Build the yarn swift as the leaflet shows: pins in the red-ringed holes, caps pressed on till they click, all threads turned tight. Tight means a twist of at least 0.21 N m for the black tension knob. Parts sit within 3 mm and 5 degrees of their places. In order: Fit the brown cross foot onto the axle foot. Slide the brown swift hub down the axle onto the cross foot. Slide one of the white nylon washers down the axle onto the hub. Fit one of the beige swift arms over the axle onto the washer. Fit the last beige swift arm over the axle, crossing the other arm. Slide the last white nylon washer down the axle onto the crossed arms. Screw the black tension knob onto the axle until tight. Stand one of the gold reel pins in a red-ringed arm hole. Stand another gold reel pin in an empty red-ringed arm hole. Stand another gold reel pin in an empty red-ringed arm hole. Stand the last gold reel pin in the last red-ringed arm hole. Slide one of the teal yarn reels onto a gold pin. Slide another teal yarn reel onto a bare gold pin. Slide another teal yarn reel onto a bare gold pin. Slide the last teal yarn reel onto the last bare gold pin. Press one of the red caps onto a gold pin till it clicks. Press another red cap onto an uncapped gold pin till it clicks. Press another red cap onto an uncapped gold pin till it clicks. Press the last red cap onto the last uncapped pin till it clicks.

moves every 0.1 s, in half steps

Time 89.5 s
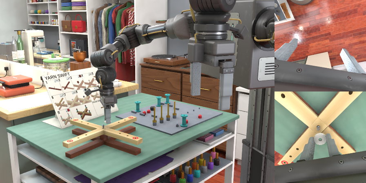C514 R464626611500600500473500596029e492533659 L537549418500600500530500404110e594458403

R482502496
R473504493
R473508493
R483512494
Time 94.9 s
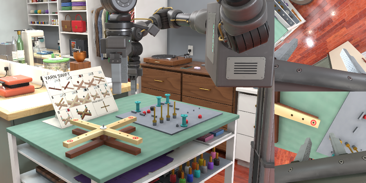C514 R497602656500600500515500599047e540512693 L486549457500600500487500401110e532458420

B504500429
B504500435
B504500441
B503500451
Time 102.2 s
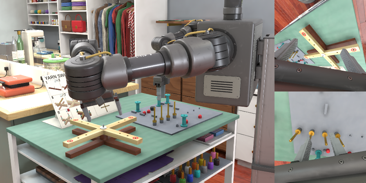C514 R531619681500600500543500590047e582528704 L469600550520589541402520503110e465543459

L522518595490544507500e459464629
L520518590489544511500e467450633
L516520583486544514500e478440636
L507518575485544518500e489438636
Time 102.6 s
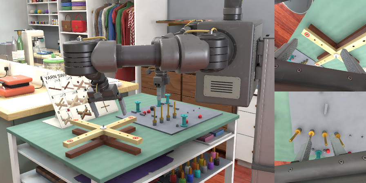C514 R531619681500600500543500590047e582528704 L472603566524593528405516529110e459534486

L497514565482542521500e502430634
L489510554482538524500e515432627
L482506544483534526500e523436613
L476500535485528524500e526444593
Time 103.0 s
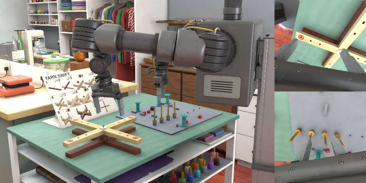C514 R531619682500600500543500590047e582528704 L470606579512599509416506555110e461520512

L473498527486524523500e529450582
L476494518489518520500e526460562
L482494513492514514500e520472542
L490496507e513482524
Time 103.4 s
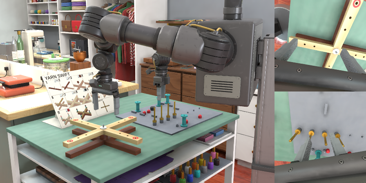C514 R531619682500600500543500590047e582528704 L466605582502600501423501564110e466512525

L494498503499502504500e506492511
hold
hold
hold
hold
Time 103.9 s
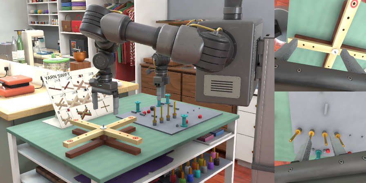C514 R531619681500600500543500590047e582528704 L465605583500600500423500564110e467511526

R499496507 L499498499
R497494514500496500500e503486500 L493496499
R496496521500492500500e503480500 L482502496
R494502528500486500500e499486499 L470510493
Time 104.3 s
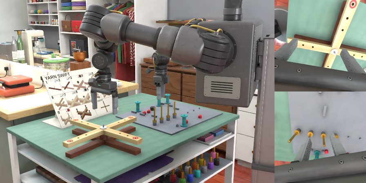C514 R530618684500600500541500591047e583526704 L463605582500600500423500564110e467511526

R490510541500480500500 L458520489
R490520552500472500500 L449530489500500500460
R489526559500468500500 L443536489500500500460
R489528565500464500500 L439538487500500500460
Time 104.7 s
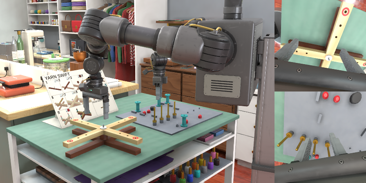C514 R528621694500600499524501597047e582526704 L454610580500600500423500564099e466515526

R488530567501462501500 L441540486500502500463
R486530565501462501500 L441542486
R486532565501460501500 L441542486
R486532565500460500500 L443540489
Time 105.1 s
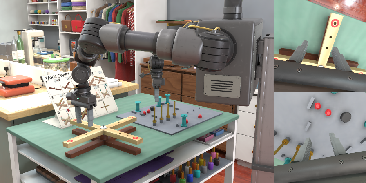C514 R526628707500600499497501600047e579529703 L442619578501600500424501565062e465522527

R488534567501460499500 L449538489
R488536564503462500500 L458534492
R489534559501464501500e473530487 L466528492
R490532552501468501500 L475524494
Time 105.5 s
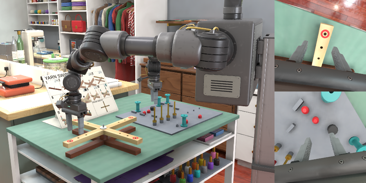C514 R523635720501600500471500596047e573534701 L432626576501600500424501565062e466529530

R493528541501474501500 L482518496
R493524530501480501500 L489514497
R494520520500488500500e483526489 L493512496
R497516514e489528492 L496508499
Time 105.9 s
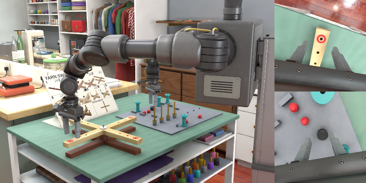C514 R522640727500600500457500590047e568539698 L430629575500600500424500565062e467533532

R500512506500498500500
R500506503
R500502500
hold
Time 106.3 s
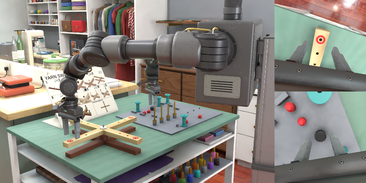C514 R522642728500600500456500590047e567542698 L429629575500600500424500565062e467533532

hold
hold
R501502501 L503512500500498500500
R501508501 L506526500
R500516500 L506550500500498500500
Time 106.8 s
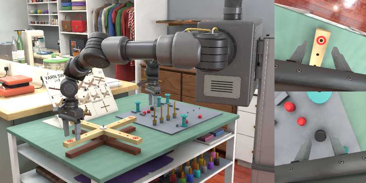C514 R522642728500600500456500590047e567542698 L430631575500600500424500564062e467535533

R500520500 L500566500
R500522500 L499574499e517572517
R500520500 L499566499e518570518
R500516500 L501548499
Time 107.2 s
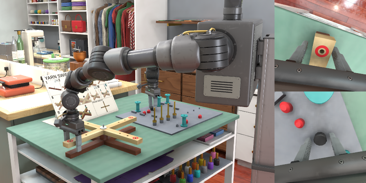C514 R522647728500600500456500590047e565545697 L430645575501600500423501564062e470548536

R500510500 L500530500
L500516500
R500500500
hold
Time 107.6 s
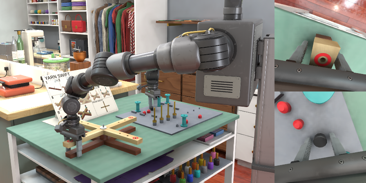C514 R522648728500600500456500590047e565546696 L430650575500600500423500564062e472552538

hold
R500500500500500500460 L500498500500500500460
R500500500500500500460 L500498500500500500460
R500500500500500500460 L500500500500500500460
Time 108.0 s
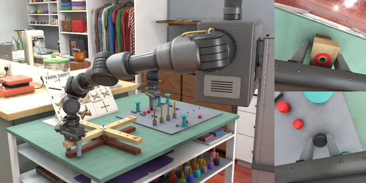C514 R522648728500600500456500590031e565547696 L430649575500600500423500564050e472552538

R500498500500500500469 L500500500500500500460
L501500499500500500460
L501500499500500500490
R501498499 L501500499500500500490
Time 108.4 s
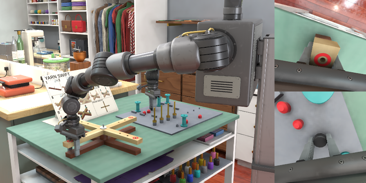C514 R522648728500600500456500590030e565546696 L430650575500600500423500564036e472552538

R501486499 L501500499500500500490
R500472497
R499458496
R496454490500498500500
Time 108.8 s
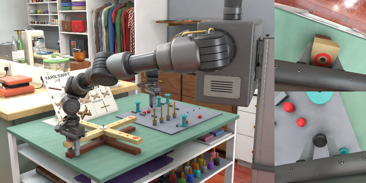C514 R521642728500600500456500590030e566543697 L430650575500600500423500564036e471552538

R490460482
R486470472500496500500
R480478463500492500500
R474480455500488500500
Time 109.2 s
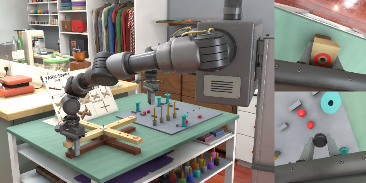C514 R518636722500600500452500588030e568538699 L430650575500600500423500564036e471552538

R467480439500484500500
R457478424500478500500
R450478408499472499500
R444478400499470499500
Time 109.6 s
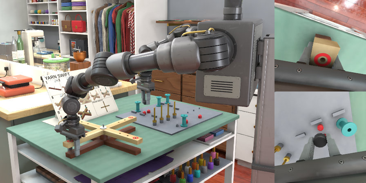C514 R509632706500600500439500579030e564534697 L430650575500600500423500564036e471552538

R443480396500468500500
R443482396500468500500
R443484393500468500500
R440484393500468500500
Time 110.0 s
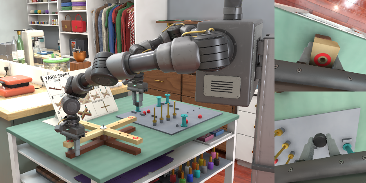C514 R497629685500600500423500563030e553532691 L430650575500600500423500564036e471552538

R440486396500470500500e433484448
R442488394500470500500
R442488394500468500500
R442488394499468501500
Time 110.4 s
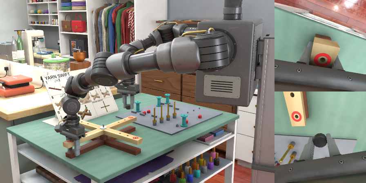C514 R487627666500600501412500547030e540529679 L430650575500600500423500564036e472552538

R443488396499468501500
R442490394500468500500
R443492396500468500500
R442492394500468500500
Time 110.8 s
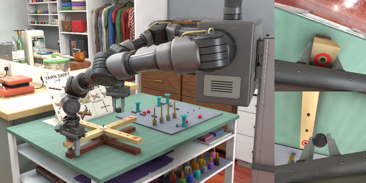C514 R474625642500600500403500524030e527529664 L430650575500600500423500564036e471551538

R443492398500470500500
R447494403500472500500
R456498420500478500500
R466500435499482501500
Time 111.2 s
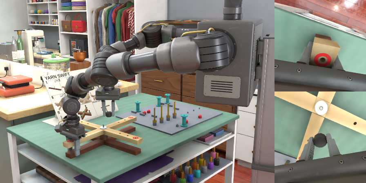C514 R463624624500600500400500506030e517529644 L430650575500600500423500564036e472551538

R473502451500488503500
R479504459501492501500
R481506468500496500500
R487506476500498500500
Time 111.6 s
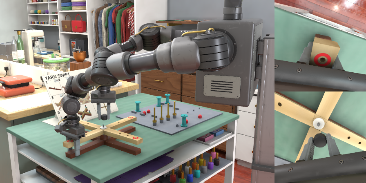C514 R459625617500600500400500501030e514531634 L430650575500600500423500564036e472552538

R491506486
R497504494
hold
hold
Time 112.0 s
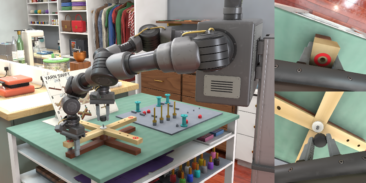C514 R458625615500600500400500501030e514532631 L430650575500600500423500564036e472552538

R500500497500496500500
R500500494500490500500
R500500492500484500500
R501500490500478500500
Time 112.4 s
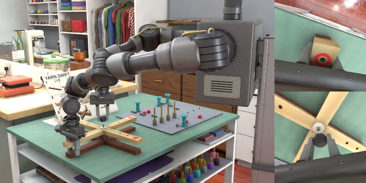C514 R458626614500600500400500492030e514532631 L430650575500600500423500564036e472552538

R501502487500476500500
R501502487500476500500
R501500487500476500500
R501500487500476500500
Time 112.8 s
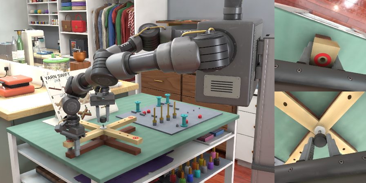C514 R459626612500600500403500476030e513531629 L430650575500600500423500564036e472552538

R501502487500478500500
R501504490500482500500
R500510494500488500500
R500514497
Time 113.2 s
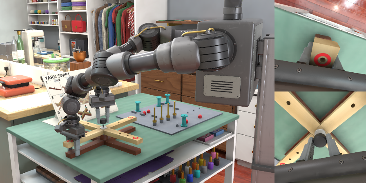C514 R459627610500600500406500465030e513531628 L430650575500600500423500564036e472552538

R501516499
R500510500
R500506500
hold
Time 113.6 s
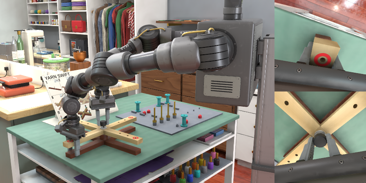C514 R459630610500600500406500465030e513533627 L430650575500600500423500564036e471551538

hold
hold
R500504500
R500508500
R500508500
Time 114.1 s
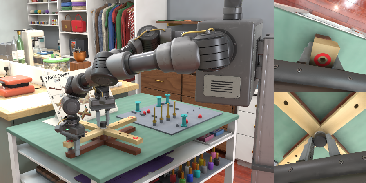C514 R459630610500600500406500465030e513534627 L430650575500600500423500564036e471552538

R500502500500504500500
R500502500500524500500
R500502500500550500500
R500502500500580500500
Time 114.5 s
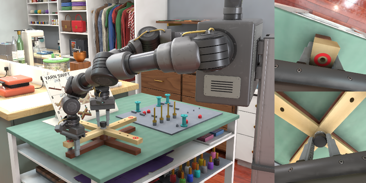C514 R459630610500600500401500487030e513535627 L430650575500600500423500564036e472552538

R500502500500602500500
R500502500500612500500
R500502500500616500500
R500502500500616500500
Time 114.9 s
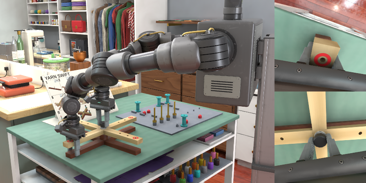C514 R459630610500600500420500560030e513539627 L430650575500600500423500564036e472552538

R500502500500616500500
R499502501500616500500e499506499
R499502501500616500500
R499502501501616501500e499498501
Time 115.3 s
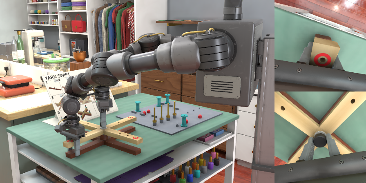C514 R459630610500600500487500599030e513542627 L430650575500600500423500564036e472552538

R499502501501616501500e500498503
R499502501500614500500
R499502501500616500500e499504499
R499502501500618500500e496498499
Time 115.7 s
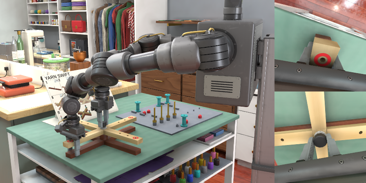C514 R459631610500600499562500578030e514542627 L430650575500600500423500564036e472552538

R499502501501616501500e497494500
R500502503501616501500
R500502503500616500500e499500501
R500502503500614500500
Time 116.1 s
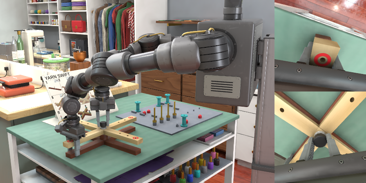C514 R459631610500600500599500510030e513542628 L430650575500600500423500564036e471552537

R500502503500614500500e496498499
R500502503500616500500e500498500
R500502503500616500500e500498500
R500502503500616500500e500502500
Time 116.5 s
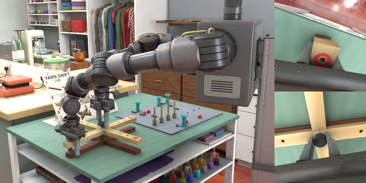C514 R459631610500600500576500435030e513541627 L430650575500600500423500564036e472552538

R500502503500614500500e500502500
R500502503500614500500e500500500
R501502501500616500500e499498501
R501502501500616500500
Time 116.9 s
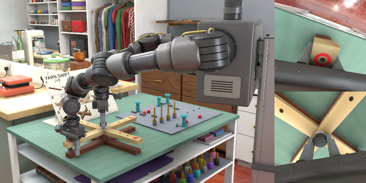C514 R459631610500600500517500401030e513541627 L430650575500600500423500564036e471552537

R501500501500610500500e499502501
R501500501500592500500
R501500501500566500500
R501500501500536500500
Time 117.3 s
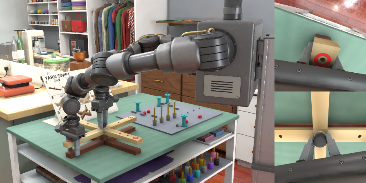C514 R459631610500600500455500411030e513542627 L430650575500600500423500564036e471552537

hold
hold
hold
R501500501500500500511
hold
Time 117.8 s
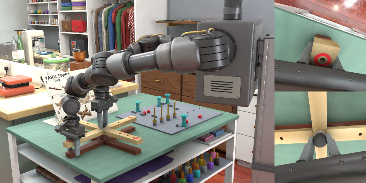C514 R459631610500600500450500413033e514543627 L430650575500600500423500564036e471552537

hold
hold
R500500497500486500500
R500500497500464500500
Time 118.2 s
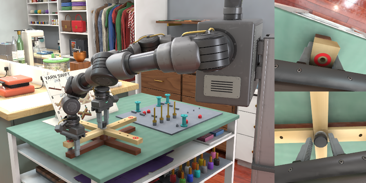C514 R459631610500600500453500412041e514543627 L430650575500600500423500564036e471552537

R500500500500436500500
R499500501500410500500
R500500500500394500500e497474500
R499500499500388500500
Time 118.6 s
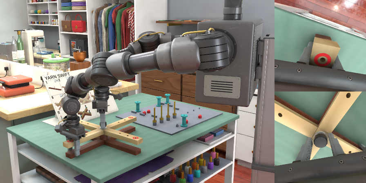C514 R459631610500600500518500402041e513540627 L430650575500600500423500564036e471552537

R500500500500386500500
R500498500500388500500
R501498501500388500500
R501500499500388500500e500494500
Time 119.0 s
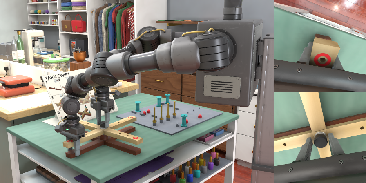C514 R459631610500600500583500444041e513535627 L430650575500600500423500564036e471552537

R500500500500388500500e501504501
R500500500500390500500
R499500501500388500500e499500499
R500500500500388500500e501504501
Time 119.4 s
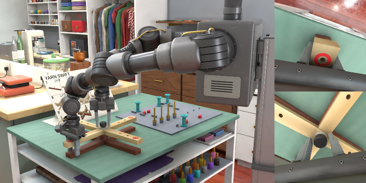C514 R459631610500600500600500509041e513534627 L430650575500600500423500564036e471552537

R500500500500388500500e499504501
R501498501500388500500e500500503
R500498500500388500500
R500500500500388500500e503500500
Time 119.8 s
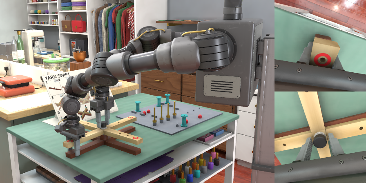C514 R459631610500600500556500583041e513535627 L430650575500600500423500564036e471552537

R501500499500386500500e499506501
R500502500500388500500
R500500500500388500500e499498499
R500498500500388500500e500502500
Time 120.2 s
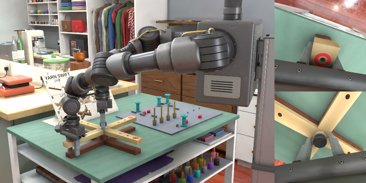C514 R459631610500600500481500598041e513534626 L430650575500600500423500564036e471552537

R500500500500388500500e501504501
R500500500500386500500e500502500
R501500499500388500500e499504501
R500500500500386500500
